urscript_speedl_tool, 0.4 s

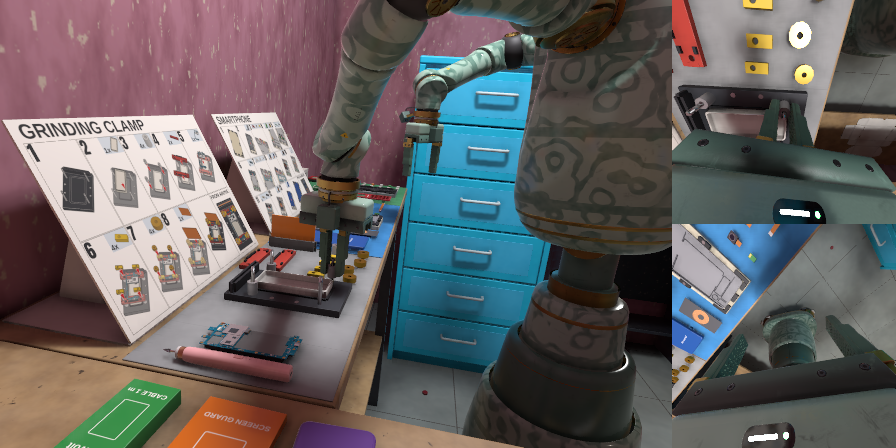R 236 160 1166, 0 100 0, 70 0 71, 110. L 12 268 692, 0 100 0, 93 0 -38, 15. Base. Camera 310, 2 27 96, 100 -7 0

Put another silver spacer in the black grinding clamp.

speedl(in_tool([0.000, 0.000, 0.000, 0.00, 0.00, 0.00]), a=5) # right
rq_move(0) # right
speedl(in_tool([0.001, 0.000, 0.028, 0.00, 0.00, 0.00]), a=5) # left
rq_move(232) # left
set_base([0.000, 0.000, 0.000])
